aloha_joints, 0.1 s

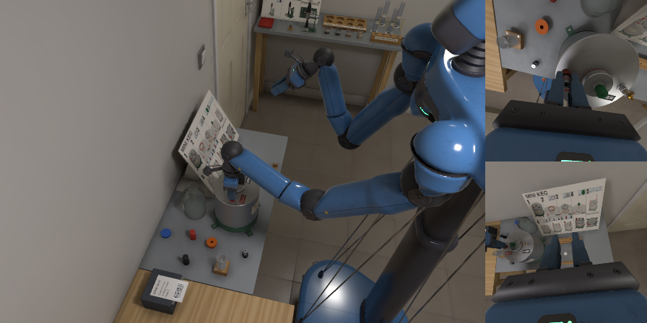R joints 30 16 137 24 -111 165, 509 -364 461, 71 4 -71, 5 -100 -1, 24. L joints -23 35 68 0 -103 -152, 590 0 228, -1 0 -100, 9 -100 -1, 14. Torso joints 831. Base. Camera 375 863 1355, 14 -67 -73, -97 -23 2
[-0.402, 0.607, 1.183, -0.003, -1.796, -2.655, 0.15, 0.524, 0.271, 2.387, 0.426, -1.930, 2.878, 0.25, 0.831, 0.000, 0.000, 0.000]

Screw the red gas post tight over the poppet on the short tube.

[-0.405, 0.605, 1.182, -0.006, -1.801, -2.923, 0.00, 0.526, 0.271, 2.388, 0.427, -1.931, 2.878, 0.25, 0.831, 0.000, 0.000, 0.000]
